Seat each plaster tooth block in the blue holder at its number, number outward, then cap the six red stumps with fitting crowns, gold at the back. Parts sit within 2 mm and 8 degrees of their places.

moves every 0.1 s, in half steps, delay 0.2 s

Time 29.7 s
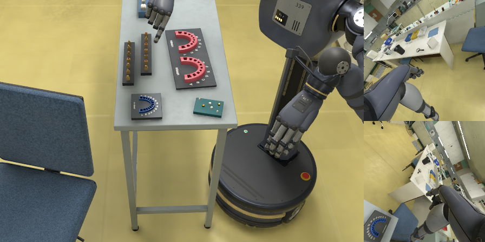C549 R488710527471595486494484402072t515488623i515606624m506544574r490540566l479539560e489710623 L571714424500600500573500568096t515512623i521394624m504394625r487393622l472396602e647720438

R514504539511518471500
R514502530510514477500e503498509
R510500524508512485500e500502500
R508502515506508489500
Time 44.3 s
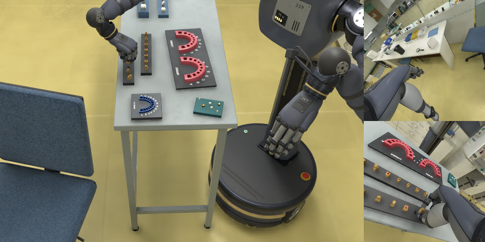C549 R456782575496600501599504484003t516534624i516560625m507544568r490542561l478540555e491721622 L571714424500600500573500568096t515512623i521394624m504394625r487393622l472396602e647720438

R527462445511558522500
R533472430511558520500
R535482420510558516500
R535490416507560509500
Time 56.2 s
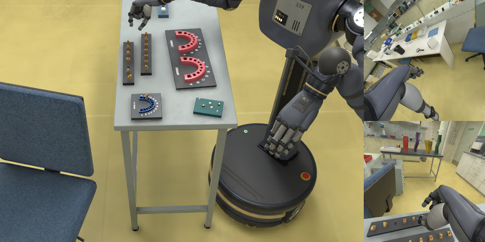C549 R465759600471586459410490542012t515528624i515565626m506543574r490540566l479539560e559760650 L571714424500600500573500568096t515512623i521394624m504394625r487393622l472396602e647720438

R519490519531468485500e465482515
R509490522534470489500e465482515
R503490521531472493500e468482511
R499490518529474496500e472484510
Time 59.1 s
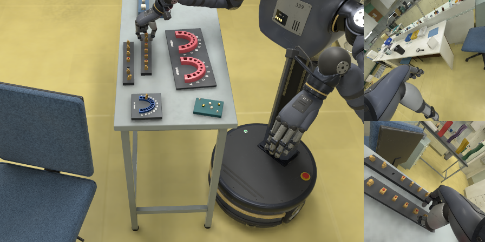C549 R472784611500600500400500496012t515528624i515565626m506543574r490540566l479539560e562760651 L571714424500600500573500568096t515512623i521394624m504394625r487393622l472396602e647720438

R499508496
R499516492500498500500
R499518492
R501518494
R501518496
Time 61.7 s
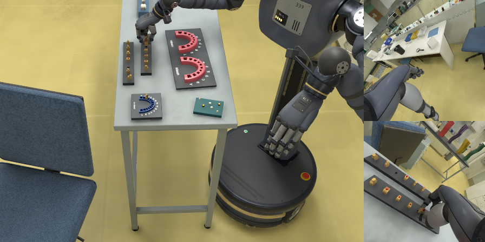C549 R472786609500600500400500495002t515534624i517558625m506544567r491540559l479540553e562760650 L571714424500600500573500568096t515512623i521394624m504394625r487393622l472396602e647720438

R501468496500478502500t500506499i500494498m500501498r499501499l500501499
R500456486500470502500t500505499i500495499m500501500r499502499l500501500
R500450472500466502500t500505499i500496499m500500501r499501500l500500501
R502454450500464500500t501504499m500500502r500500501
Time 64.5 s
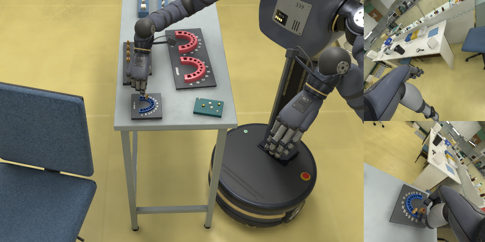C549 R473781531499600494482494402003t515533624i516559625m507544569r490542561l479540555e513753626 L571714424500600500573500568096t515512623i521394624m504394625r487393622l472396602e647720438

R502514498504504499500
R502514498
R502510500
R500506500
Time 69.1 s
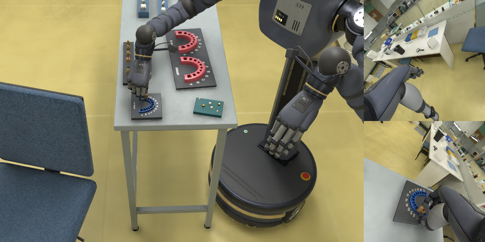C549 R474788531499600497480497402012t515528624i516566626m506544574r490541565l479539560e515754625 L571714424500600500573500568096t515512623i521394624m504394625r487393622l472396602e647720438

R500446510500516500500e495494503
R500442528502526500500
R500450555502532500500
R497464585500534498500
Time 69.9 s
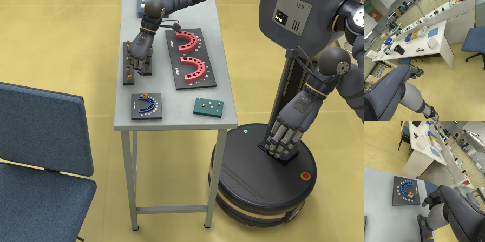C549 R473772556499600498446498416012t515528624i516566626m507544574r490540566l479539560e521748645 L571714425500600500573500568096t515512623i521394624m504394625r487393622l472396602e647720438

R497502627502534498500e588500558
R497502627502532498500
R494502629502532500500
R495502627502534498500
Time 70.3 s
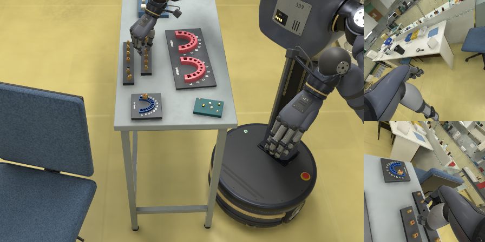C549 R472771583499600498427498432012t515528624i516566626m507544574r490540566l479539560e540748658 L571714424500600500573500568096t515512623i521394624m504394625r487393622l472396602e647720438

R496502619502534498500
R497504609502534498500
R497508601502534498500
R496514588502534500500
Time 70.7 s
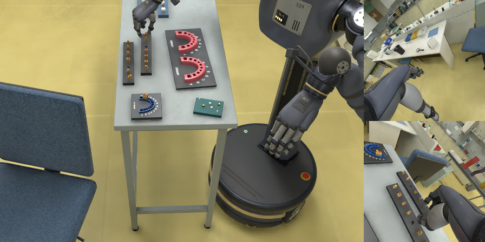C549 R471771608499600499412499452012t515528624i516566626m507544574r490540566l479539560e556749662 L571714424500600500573500568096t515512623i521394624m504394625r487393622l472396602e647720438

R498522577502534500500
R499530561502534498500
R500538540500534498500
R499538522500530500500
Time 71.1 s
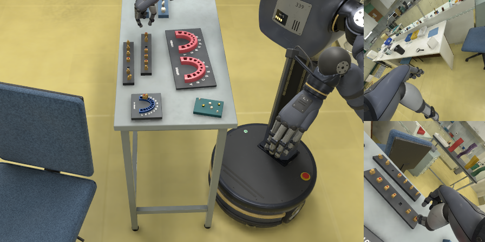C549 R471775624499600500404499473012t515528624i516566626m507544574r490540566l479539560e564750661 L571714424500600500573500568096t515512623i521394624m504394625r487393622l472396602e647720438

R498536510502526500500
R499526504502518500500
hold
hold
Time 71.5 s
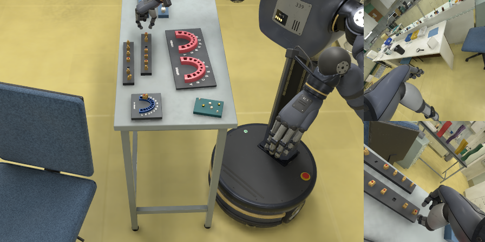C549 R471782629500600500400500494012t515528624i516566626m507544574r490540566l479539560e568755657 L571714424500600500573500568096t515512623i521394624m504394625r487393622l472396602e647720438

hold
R501508496
R501518492
R501522492
R501520494
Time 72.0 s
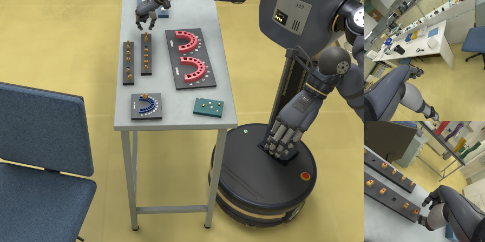C549 R471784628499600500400499495012t515528624i516566626m507544574r490540566l479539560e568756655 L571714424500600500573500568096t515512623i521394624m504394625r487393622l472396602e647720438

R501518496
R500514498
R500510500
R500508500
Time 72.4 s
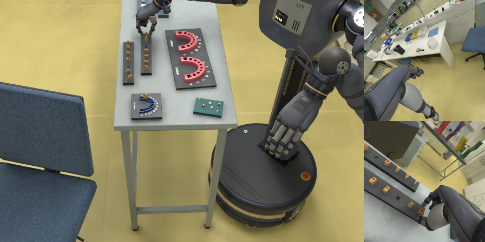C549 R471788627500600500400500495012t515528624i516566626m507544574r490540566l479539560e569757654 L571714424500600500573500568096t515512623i521394624m504394625r487393622l472396602e647720438

hold
hold
Rt500503500i500495499
Rt500504500i500494499
Rt500504500i500494500
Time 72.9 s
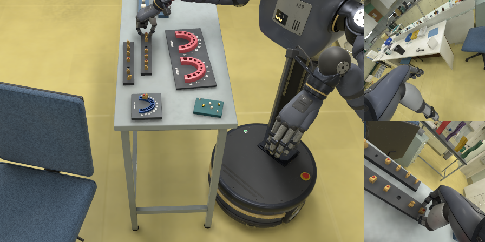C549 R471790627499600500400499495012t515528624i516566626m507544574r490540566l479539560e570758653 L571714424500600500573500568096t515512623i521394624m504394625r487393622l472396602e647720438

Rt500504500
Rt501505499i501495499
Rt502516495i503484494m500500498r500500498l500500498
Rt502523491i504477490m500500497r500500497l501500497
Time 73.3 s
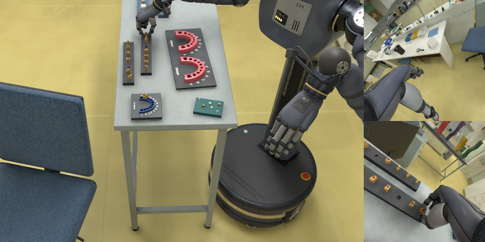C549 R471790627499600500400499495005t515532624i516560626m507544574r490540566l479539560e570758653 L571714424500600500573500568096t515512623i521394624m504394625r487393622l472396602e647720438

R500498500t502520493i503481492m500500497r500500497
R500492500t502518494i502482493m500500497r500500497l501501497
R500484500t502516494i500484493m500500497r500500497
R500480500t502514495i501486494m500500497r500500497l500500498
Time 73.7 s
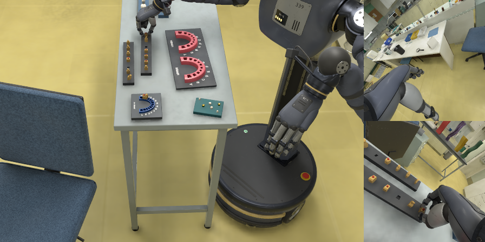C549 R471790627500600500400500495001t515535624i519558625m507544571r490540563l479539557e570758653 L571714425500600500573500568096t515512623i521394624m504394625r487393622l472396602e647720438

R500488500t502512496i500488495m500500497r500500497l500500498
Rt502511496i501489496m500500497l500500498
Rm500500497r500501497l500501498
Rt502512496i502488496m500500497l500501498
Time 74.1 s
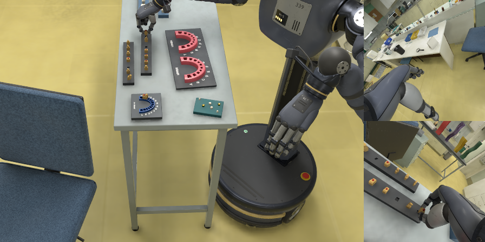C549 R471787627499600500400499495001t515535624i516558625m507544567r490540559l479539554e569757654 L571714424500600500573500568096t515512623i521394624m504394625r487393622l472396602e647720438

R500496500
R500482498500490500500t502509498i502491498m500501498r499501499l500501499
R501466494500476500500t501507498i501493498
R500454484500468500500t501505499i500494498r500502499
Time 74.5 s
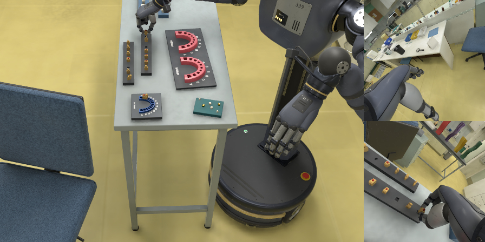C549 R471786627499600500400500494002t515535624i516559625m507544564r490541557l479541552e569757654 L571714424500600500573500568096t515512623i521394624m504394625r487393622l472396602e647720438

R501450470498466500500t501504499i500495498m500500501r500501500
R500454447498464500500i501496499m500500502r500501501l500500501
R498462423500462500500t501504499m500499503r500500502
R497474400500464502500i500497499l501499502
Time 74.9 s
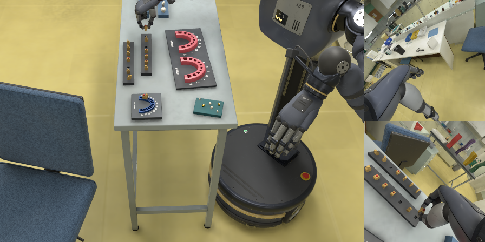C549 R471776622499600500404499471003t515534624i516559625m507545563r490542556l478541551e565751660 L571714425500600500573500568096t515512623i521394624m504394625r487393622l472396602e647720438

R499486389500464502500t500503499m500499502r500499502l501499502
R500494383498464500500m500500502r500499502
R500498381498464500500l500500501
R499500378498464500500r500500501l500500501
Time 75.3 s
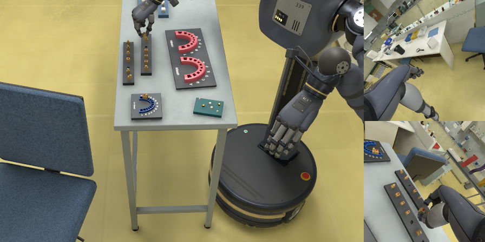C549 R471771597499600500418499443003t515534624i516559625m507544567r490541559l479540554e548748660 L571714424500600500573500568096t515512623i521394624m504394625r487393622l472396602e647720438

R499500378498464500500m500500501
R499500378498464502500r500500501
R498500380498464502500
R499500389498464502500m499500501
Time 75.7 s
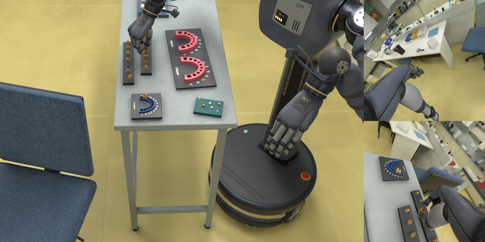C549 R471772574499600500434499425003t515534624i516559625m507544568r490541560l478540555e534746656 L571714424500600500573500568096t515512623i521394624m504394625r487393622l472396602e647720438

R498498394496462501500
R499500403496462499500
R500502411496464499500
R500510423496464499500
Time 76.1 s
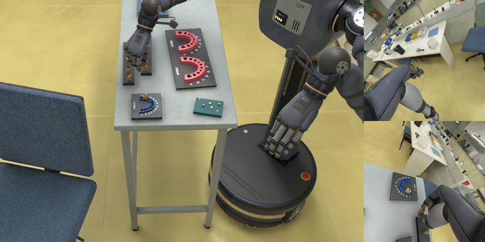C549 R470772550499600499457498410003t515534624i516559625m506544569r490541561l478540555e517744643 L571714424500600500573500568096t515512623i521394624m504394625r487393622l472396602e647720438

R500516433498464500500
R499526451498464502500
R499532467496466501500
R500534486498476500500
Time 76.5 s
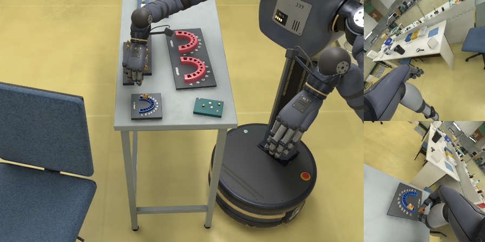C549 R470774535500600498483498402003t515534624i516559625m506544569r490541561l478540555e509747629 L571714424500600500573500568096t515512623i521394624m504394625r487393622l472396602e647720438

R501528496498486500500
R500516500
hold
R500500500
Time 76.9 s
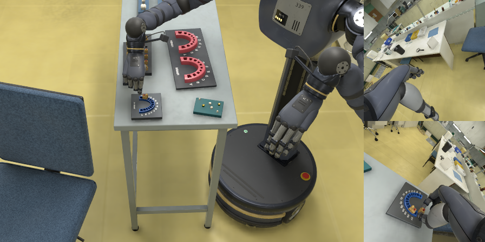C549 R470781532500600496499496400003t515534624i516559625m506544569r490541561l478540555e508748624 L571714424500600500573500568096t515512623i521394624m504394625r487393622l472396602e647720438

hold
R500502500
R500508500502498498500
R500514500503496496500
R500514498
R502514498500498500500
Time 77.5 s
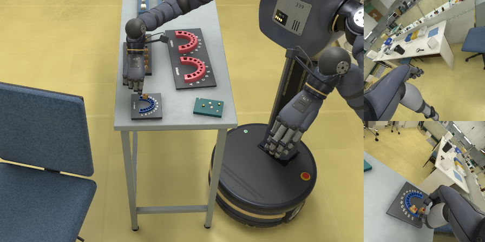C549 R470782532500600497499497400003t515534624i516559625m506544569r490541561l478540555e508749623 L571714424500600500573500568096t515512623i521394624m504394625r487393622l472396602e647720438

R502512500
R502508502
hold
R500500500
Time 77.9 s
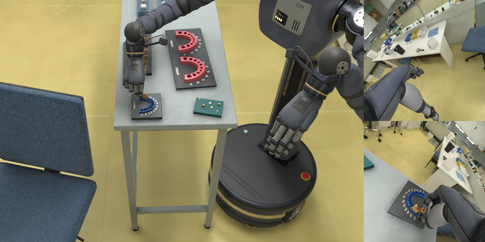C549 R471785531501600497501497400003t515534624i516559625m506544569r490541561l478540555e509750622 L571714424500600500573500568096t515512623i521394624m504394625r487393622l472396602e647720438

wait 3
R500500498
R500502498
R500504500
R500504500
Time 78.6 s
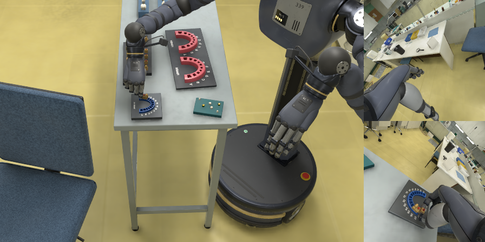C549 R471785531501600497501497400003t515534624i516559625m506544569r490541561l478540555e509750622 L571714424500600500573500568096t515512623i521394624m504394625r487393622l472396602e647720438

R502504500
hold
hold
hold
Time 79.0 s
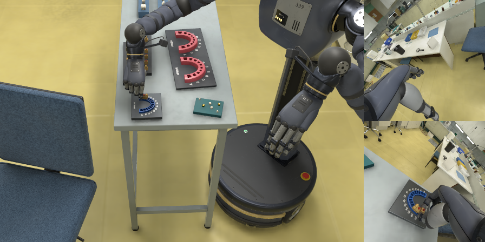C549 R471786531501600497501497400003t515534624i516559625m506544569r490541561l478540555e509750622 L571714424500600500573500568096t515512623i521394624m504394625r487393622l472396602e647720438

R500504500
R500506500
R500508500
hold
R500502500
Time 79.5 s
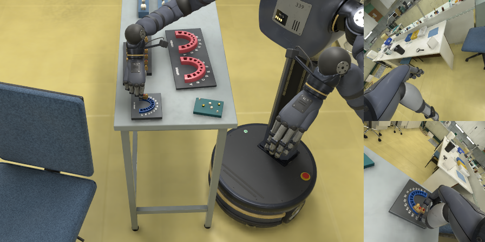C549 R471787531501600497501497400003t515534624i516559625m506544569r490541561l478540555e509750622 L571714424500600500573500568096t515512623i521394624m504394625r487393622l472396602e647720438

hold
hold
Rt499501500i500499500
Rt500501500i500501500
Rt500499500i500501500
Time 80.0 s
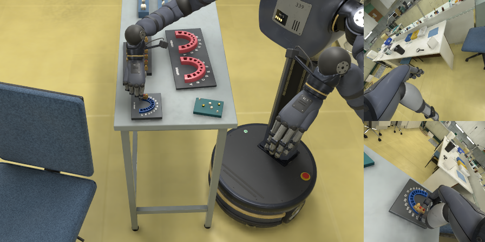C549 R471788531501600497501497400003t515534624i516559625m506544569r490541561l478540555e509750622 L571714424500600500573500568096t515512623i521394624m504394625r487393622l472396602e647720438

Rt501497500i500503500
Rt500496500i499504500
hold
Rm500500502r500500502l500500502
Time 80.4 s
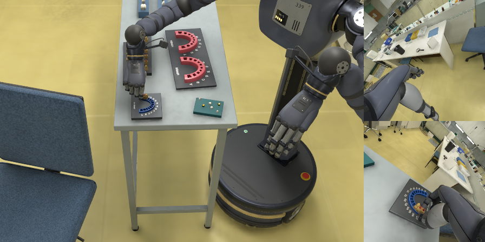C549 R471788531501600497501497400005t515532624i516561625m506544569r490541561l478540555e509750622 L571714424500600500573500568096t515512623i521394624m504394625r487393622l472396602e647720438

Rt500499500i500502500r500499503l501499503
Rm500500502r500499503
Rm500500502r500499503l500499502
Rm500500502l500500502
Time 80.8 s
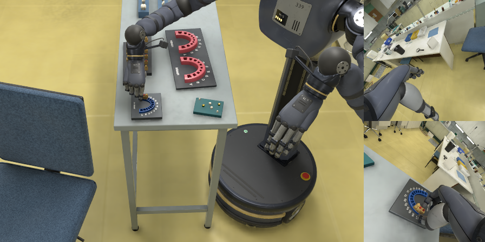C549 R471788531501600497501497400010t515529624i515564625m506544570r490541563l478540557e509750622 L571714424500600500573500568096t515512623i521394624m504394625r487393622l472396602e647720438

Rm500500502
Rm500500502
R500494502
R500480502
R500462502500492500500
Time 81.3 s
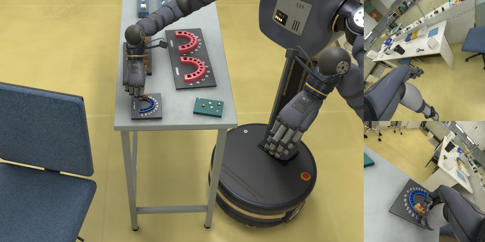C549 R471788531501600497501497400011t515529624i515566625m506544573r490540566l479539559e509750622 L571714424500600500573500568096t515512623i521394624m504394625r487393622l472396602e647720438

R499450506500476500500
R495446521500462500500
R487448545500454500500
R481460572502450500500
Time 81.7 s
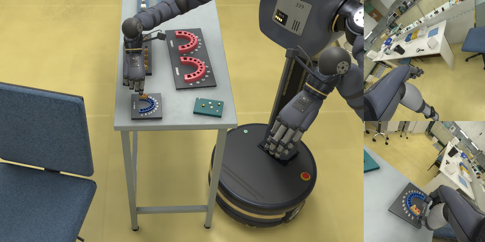C549 R471779533501600497513497401011t515529624i515566625m506544574r490540566l479539559e507748622 L571714424500600500573500568096t515512623i521394624m504394625r487393622l472396602e647720438

R475476595502450500500
R471488609502448500500
R470496613500448498500
R471500611500448498500
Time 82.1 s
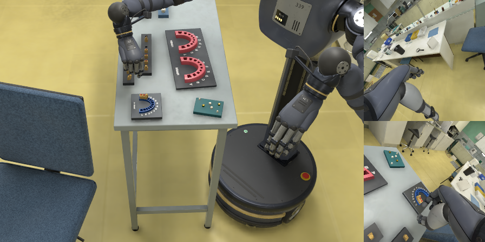C549 R466772549501600499548499412011t515529624i515566625m506544574r490540566l479539559e502740626 L571714424500600500573500568096t515512623i521394624m504394625r487393622l472396602e647720438

R474500605502448500500
R475502597502448500500e483456516
R478506590502448500500e479448515
R480514580502448500500e483456505
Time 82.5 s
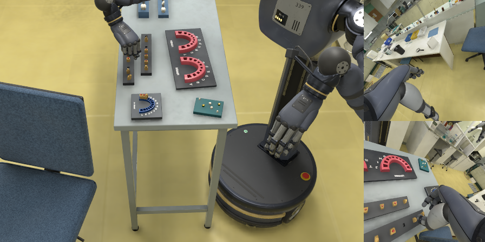C549 R460771572501600499577499437011t515529624i515566625m506544574r490540566l479539559e500733631 L571714424500600500573500568096t515512623i521394624m504394625r487393622l472396602e647720438

R482522566502448500500e485468494
R486530550502450502500e485476490
R491536535502450502500e486484484
R495536521500452500500e487490480
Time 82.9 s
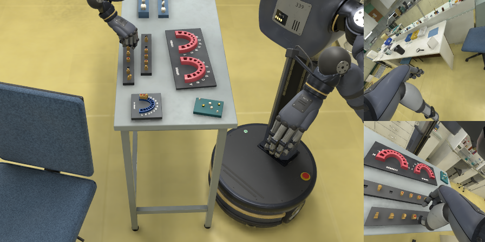C549 R456775588501600500596499471011t515529624i515566625m506544574r490540566l479539559e496724632 L571714425500600500573500568096t515512623i521394624m504394625r487393622l472396602e647720438

R498534510500460500500e489496480
R500524502500474500500
hold
hold
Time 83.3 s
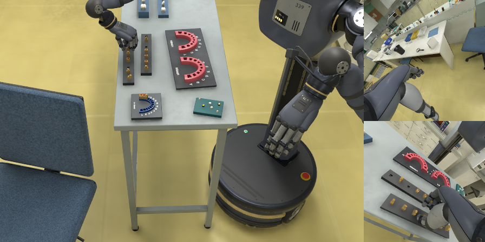C549 R455783592501600500600499503011t515529624i515566625m506544574r490540566l479539559e494721629 L571714424500600500573500568096t515512623i521394624m504394625r487393622l472396602e647720438

R502498500502500502500
hold
R500500500500500500500
R498506502
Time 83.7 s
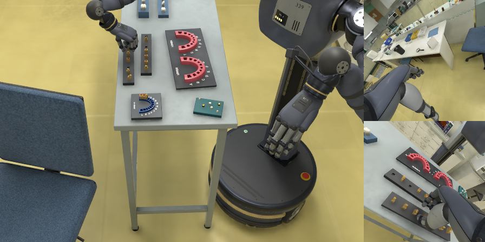C549 R455783592500600500600500505011t515529624i515566625m506544574r490540566l479539559e494721628 L571714424500600500573500568096t515512623i521394624m504394625r487393622l472396602e647720438

R497512506500496500500
R498518510
R499520508
R499520506
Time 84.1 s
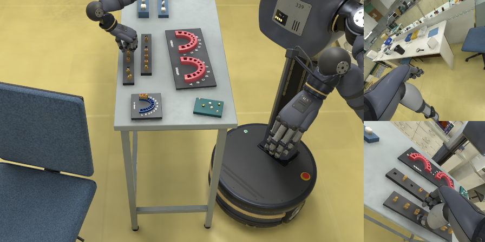C549 R454785593500600500600500507011t515529624i515566625m506544574r490540566l479539559e494722628 L571714424500600500573500568096t515512623i521394624m504394625r487393622l472396602e647720438

R500518502
R500514500
R500510500
hold
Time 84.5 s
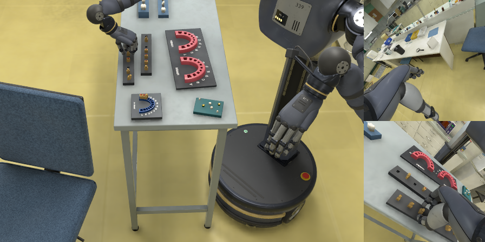C549 R454789594500600500600500507011t515529624i515566625m506544574r490540566l479539559e494723627 L571714424500600500573500568096t515512623i521394624m504394625r487393622l472396602e647720438

R500502502
hold
R500500500
hold
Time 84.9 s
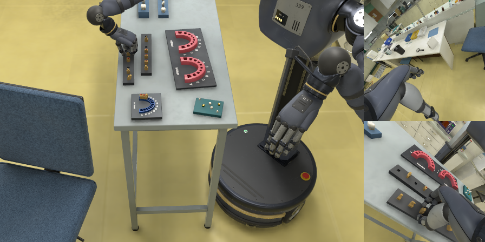C549 R454790594500600500600500507011t515529624i515566625m506544574r490540566l479539559e494724626 L571714424500600500573500568096t515512623i521394624m504394625r487393622l472396602e647720438

Rt500504500i500495500
hold
Rt500504500i500495500
Ri500497499
Rt501512497i502488496m500500498r500500499l500500499
Rt502520493i504479492m500500497r500500497l501500497
